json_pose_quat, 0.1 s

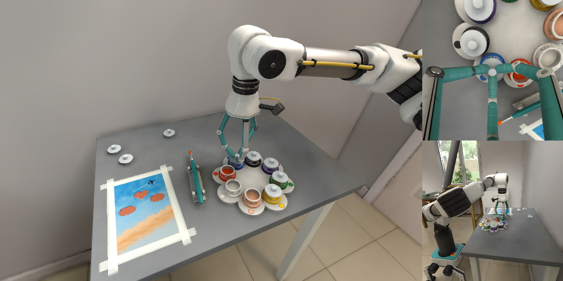R 615 -66 44, 0 0 -100, -27 96 0, 9, tips 0 -12 198, 10 5 198, -8 5 198. Base. Camera 244 174 441, 72 -31 -62, -39 -92 1
{"arm": {"position": [0.615, -0.066, 0.044], "rotation": [0.002, -0.139, 0.990, 0.001], "gripper": 0.009, "thumb": [0.000, -0.012, 0.198], "index": [0.010, 0.005, 0.198], "middle": [-0.008, 0.005, 0.198]}, "base": [0.000, 0.000, 0.000]}

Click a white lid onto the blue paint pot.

{"arm": {"position": [0.615, -0.067, 0.050], "rotation": [0.000, -0.139, 0.990, 0.001], "gripper": 0.011, "thumb": [0.000, -0.014, 0.198], "index": [0.010, 0.005, 0.197], "middle": [-0.009, 0.005, 0.198]}}
